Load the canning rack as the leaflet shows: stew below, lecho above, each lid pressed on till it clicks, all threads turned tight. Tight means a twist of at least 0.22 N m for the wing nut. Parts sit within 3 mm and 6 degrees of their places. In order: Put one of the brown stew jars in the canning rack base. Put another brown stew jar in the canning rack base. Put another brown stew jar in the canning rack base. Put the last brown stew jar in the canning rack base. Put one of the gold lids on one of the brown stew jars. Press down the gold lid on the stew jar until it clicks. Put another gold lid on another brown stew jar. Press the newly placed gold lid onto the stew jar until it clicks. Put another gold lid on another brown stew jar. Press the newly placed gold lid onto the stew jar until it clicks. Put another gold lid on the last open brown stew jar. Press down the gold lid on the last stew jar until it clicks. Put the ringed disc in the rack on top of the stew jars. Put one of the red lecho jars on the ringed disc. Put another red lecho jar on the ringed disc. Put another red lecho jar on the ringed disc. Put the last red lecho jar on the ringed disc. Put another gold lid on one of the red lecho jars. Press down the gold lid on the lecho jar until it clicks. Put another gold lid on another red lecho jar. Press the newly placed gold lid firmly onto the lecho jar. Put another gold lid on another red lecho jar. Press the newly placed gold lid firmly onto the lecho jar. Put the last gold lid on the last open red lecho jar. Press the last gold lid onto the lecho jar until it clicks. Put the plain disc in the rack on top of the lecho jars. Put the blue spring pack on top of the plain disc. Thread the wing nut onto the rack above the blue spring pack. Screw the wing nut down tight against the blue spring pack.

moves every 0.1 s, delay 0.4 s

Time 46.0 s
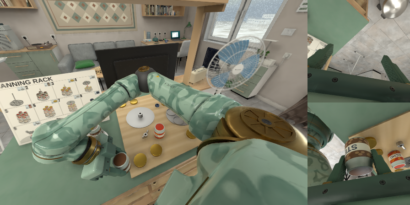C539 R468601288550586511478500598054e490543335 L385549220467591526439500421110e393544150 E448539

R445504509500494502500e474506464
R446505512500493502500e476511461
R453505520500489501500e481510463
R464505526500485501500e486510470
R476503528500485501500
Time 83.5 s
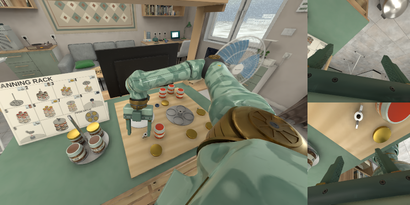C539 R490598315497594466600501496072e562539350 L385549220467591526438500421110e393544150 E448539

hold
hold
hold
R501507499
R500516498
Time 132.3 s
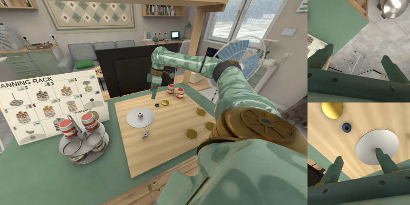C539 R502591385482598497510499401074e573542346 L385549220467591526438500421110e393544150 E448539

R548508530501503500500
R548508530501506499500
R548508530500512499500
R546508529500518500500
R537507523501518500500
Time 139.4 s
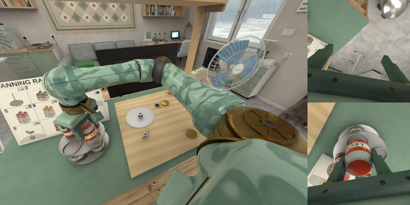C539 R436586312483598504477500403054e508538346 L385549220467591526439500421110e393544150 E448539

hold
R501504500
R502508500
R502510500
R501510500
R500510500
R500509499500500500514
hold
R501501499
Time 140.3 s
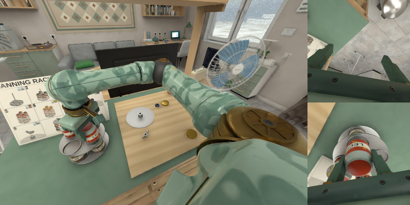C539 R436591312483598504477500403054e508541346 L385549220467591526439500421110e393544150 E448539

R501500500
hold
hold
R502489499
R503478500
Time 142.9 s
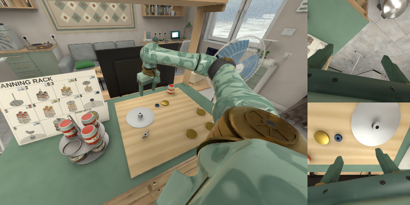C539 R494585381490599514419500441074e568540348 L385549220467591526438500421110e393544150 E448539

R536512542501507500500
R536513541501508500500
R536513542501511500500
R534513541501517499500
R531513540501521499500
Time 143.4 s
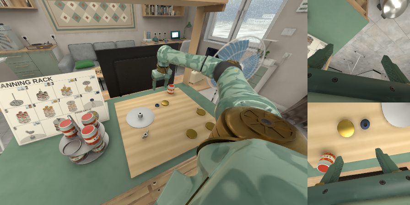C539 R513592404493599515409500459074e571542347 L385549220467591526438500421110e393544150 E448539

R523509531501520500500
R515506521501516500500
R507502510502509500500
R501500504
hold
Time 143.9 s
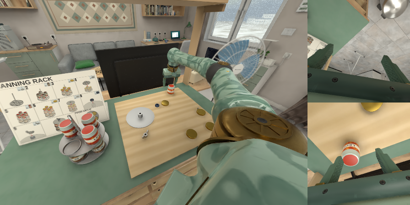C539 R532599427498599516401500489074e560544351 L385549220467591526439500421110e393544150 E448539

hold
hold
hold
hold
R499499499
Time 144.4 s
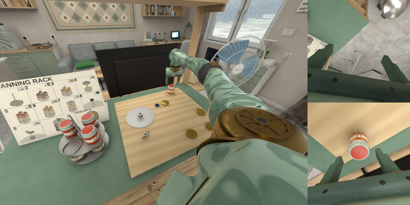C539 R534600430499598517400500497074e557545351 L385549220467591526439500421110e393544150 E448539

hold
hold
hold
R500507500e497499502
R500515501
R501521502
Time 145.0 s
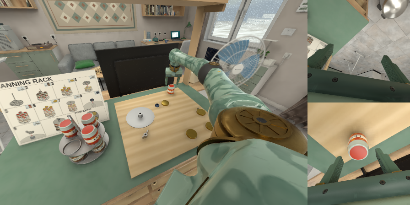C539 R534600430499598518400500497074e557545351 L385549220467591526439500421110e393544150 E448539

R501524502
R500521501
R500516501
R500508500
R500503500
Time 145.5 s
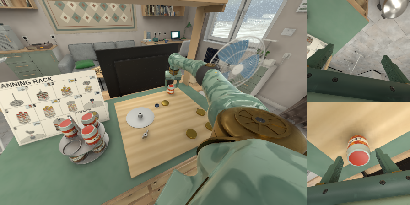C539 R534609431499598517400500497074e554548352 L385549220467591526439500421110e393544150 E448539

hold
R501499500500500500467
hold
hold
hold
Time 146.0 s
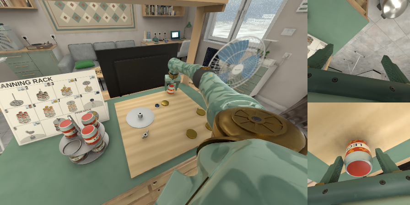C539 R534614431499598518400500497074e553550352 L385549220467591526439500421110e393544150 E448539

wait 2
R500491499
R498483498
R490477489500501500500
R480473478500502500500
R473473470500503500500
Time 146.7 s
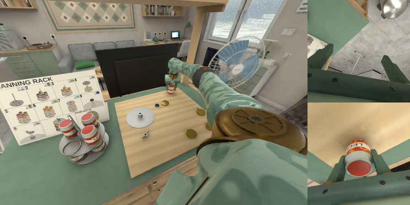C539 R534612431499598518400500497054e553549352 L385549220467591526439500421110e393544150 E448539

R467473464499504500500
R464475462499505500500
R464476461499504501500
R464477460499504501500
R465477460499504500500e497490501
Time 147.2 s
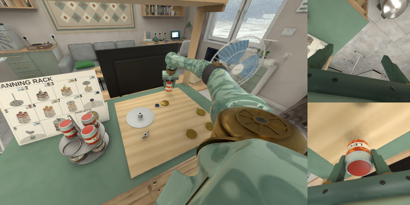C539 R525601421500598518400500500054e564544350 L384549220467591526439500421110e393544150 E448539

R465478460499503500500
R465478459499502500500
R466478457
R468479456
R468480455
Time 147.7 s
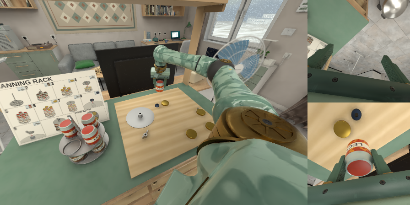C539 R506588401501598518400500508054e564539349 L385549220467591526439500421110e393544150 E448539

R469481455
R470481454499499500500
R471481452499497501500
R472483451500497500500
R473484451500497500500
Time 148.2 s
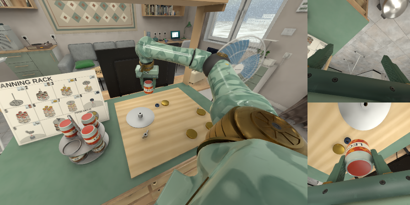C539 R489577378502598518400500509054e557534351 L385549220467591526439500421110e393544150 E448539

R472486451499497500500
R471488451
R470490451
R469492452
R468495452499502501500e459473485
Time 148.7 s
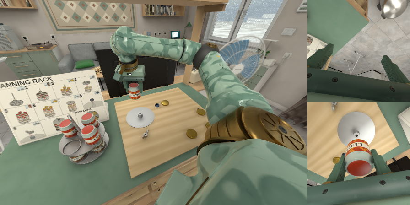C539 R474568352501598518400500505054e543525351 L385549220467591526439500421110e393544150 E448539

R467498453499503501500e457467478
R466500454500504500500e457466473
R464503454500505500500e454474470
R463507456500505501500e455480467
R462510459499506501500e457489468
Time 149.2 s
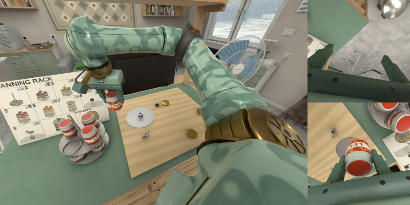C539 R458565327501598517400500506054e521512345 L385549220467591525439500421110e393543150 E448539

R460515465499506501500
R459522472500506501500
R462530489500505501500
R467535504500503501500
R475531511500502501500
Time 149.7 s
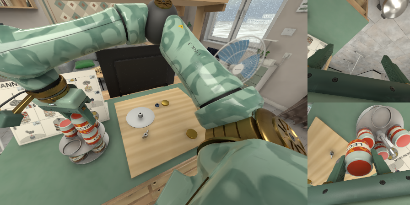C539 R438569304504598517401501516054e497504328 L385549220467591525439500421110e393543150 E448539

R483522510
R492510505
R498503502500500501500
hold
hold
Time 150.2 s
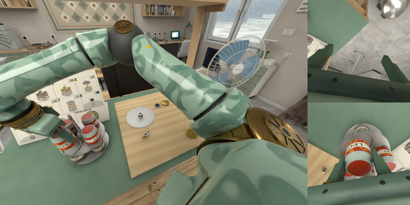C539 R421584302505598517403501523054e483516321 L385549220467591525439500421110e393543150 E448539

hold
hold
R501499499
hold
hold
hold
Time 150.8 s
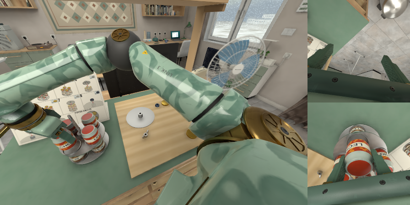C539 R420586303504598517403500523054e483516322 L385549220467591526439500421110e393544150 E448539

R501505500
R501512500
R501515500
R500513500500500500514
R501507499
R501502499
hold
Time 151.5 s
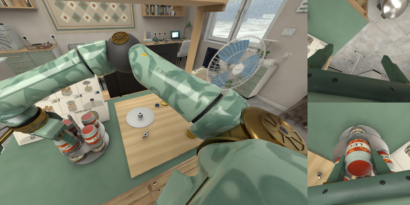C539 R420591303504598517403500523054e482519322 L385549220467591526439500421110e393544150 E448539

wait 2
R500490499
R500478498
R500463497
R500452497500500500504
R502447500
